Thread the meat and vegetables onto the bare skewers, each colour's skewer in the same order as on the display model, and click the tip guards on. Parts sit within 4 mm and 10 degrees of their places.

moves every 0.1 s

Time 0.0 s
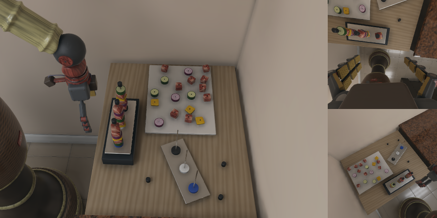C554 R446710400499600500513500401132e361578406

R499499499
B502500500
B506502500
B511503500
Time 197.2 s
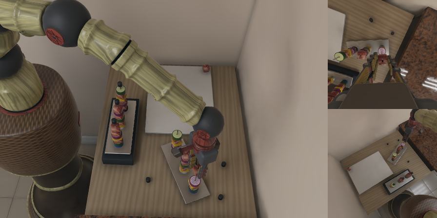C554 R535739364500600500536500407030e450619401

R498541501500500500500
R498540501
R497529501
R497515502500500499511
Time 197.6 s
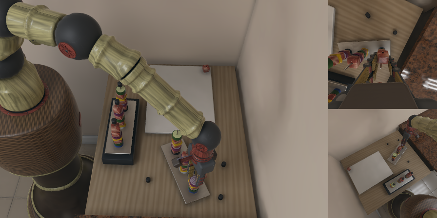C554 R535755364499600500536501407028e454627399

R498504502
hold
Re503511500
R499499500
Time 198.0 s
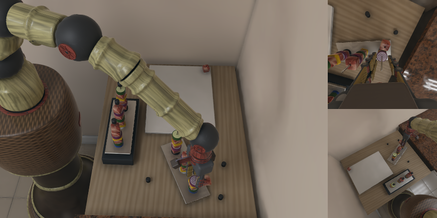C554 R535756365500600500536500407040e454628399

hold
hold
hold
hold
hold
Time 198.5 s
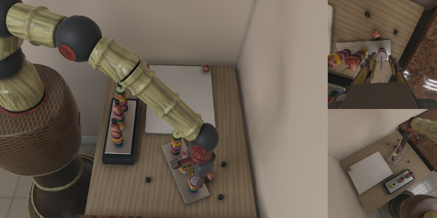C554 R535757364500600500536500407040e453628399

R499498503
hold
hold
hold
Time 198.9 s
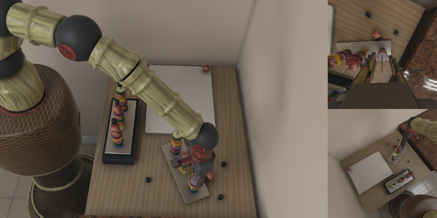C554 R535757365500600500536500407040e453628399

R502490502499499501503
R507485504498498502500
R513487507495495504500
R516496508493493508500
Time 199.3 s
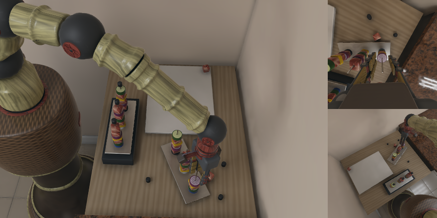C554 R539753367496600496540498409040e456628401

R519502510492491509500
R518505510492491510500
R514507511493491510500
R512509512493491510500
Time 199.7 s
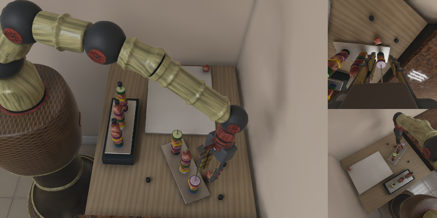C554 R546756370482597484552495415043e466638406

R509511513493490510500
R508513514493490510500
R508514514494491510500
R507515513494492510500
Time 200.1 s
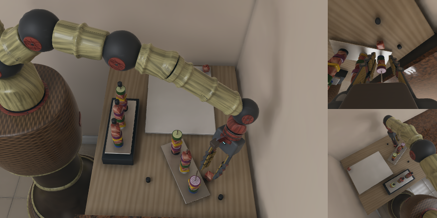C554 R551762376471591472564497423043e476650412

R506513511495492510500
R504510510496493508500
R501504506497496504500
hold
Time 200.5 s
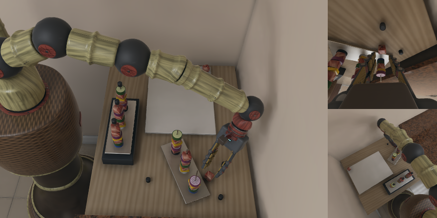C554 R553766379464587465570500429043e481661417

hold
R498498500
R499500500501500499500
R498502499505501496500
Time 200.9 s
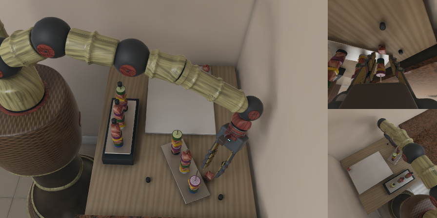C554 R553766379466587466570500429043e481661417

R496504498509501491500
R495503497511500488500
R494503497511500488500
R496505498511501488500
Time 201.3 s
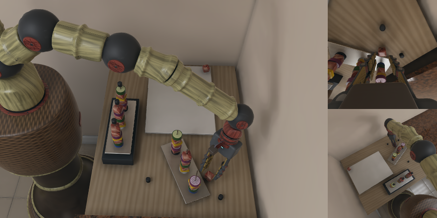C554 R551769377480596480570500428043e475651411

R497507499511501489500
R498508500508500492500
R498510499505500495500
R498511500
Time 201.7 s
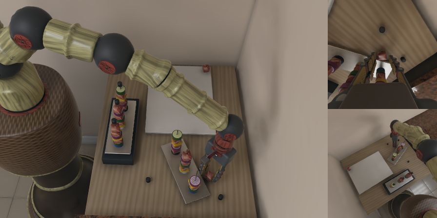C554 R551774377490599490569500428043e471648407

R498511500
R498506501
hold
hold
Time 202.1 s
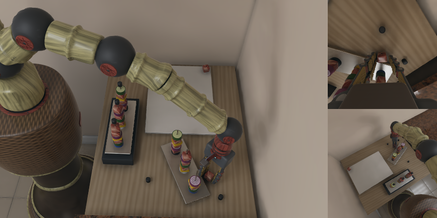C554 R551776377490599490569500428043e471650406

R498498501500500500484
Re500511500
hold
hold
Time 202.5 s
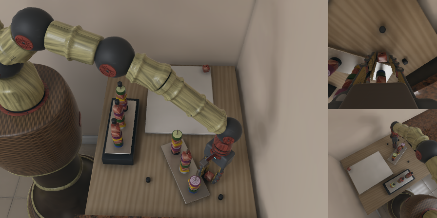C554 R550777377490599491569500428039e471651406

hold
hold
hold
hold
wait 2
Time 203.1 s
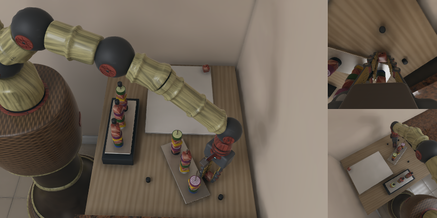C554 R551777377490599491569500428029e471650406

R499490501498498501500
R499483501496496503500
R500479503493494506500
R500483506491492509500
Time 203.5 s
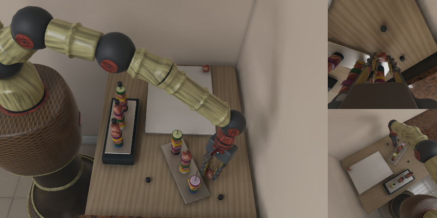C554 R551771377485597483574500432029e472649409

R501488512489490510500
R501492516488490509500
R501496519488490508500
R500498520488490508500
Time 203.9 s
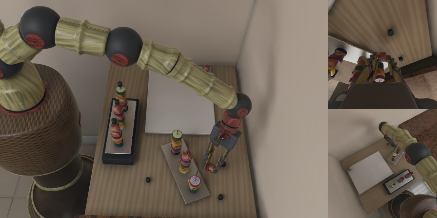C554 R552768384476590465583500444029e476652418

R499499520487490508500
R500499520487490507500
R501499520487490507500
R499500519487490507500
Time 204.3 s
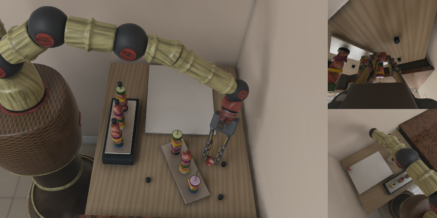C554 R553769392474579445590500457029e479658429

R499500519487490506500
R499499519487490505500
R499499519486490505500
R499500518486491504500
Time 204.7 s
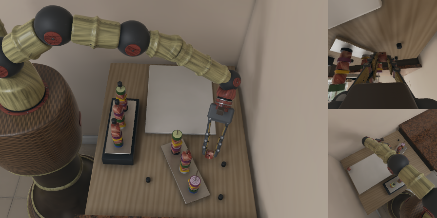C554 R553769400477565427596500470029e480664440

R499501518486491503500
R499501518486490503500
R498504516487490503500
R498506512488491502500
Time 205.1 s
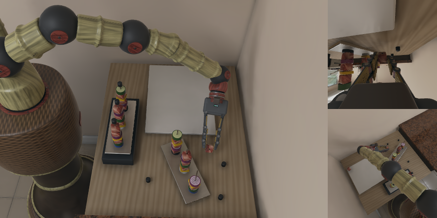C554 R553771407486549414599500484029e480672450

R498510507488492502500
R498512503489493501500
R498513499
R499510498498498500513
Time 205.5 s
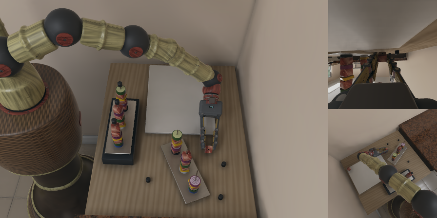C554 R553776409492537408600500491029e479681455

R499505498
Re498514500
hold
hold
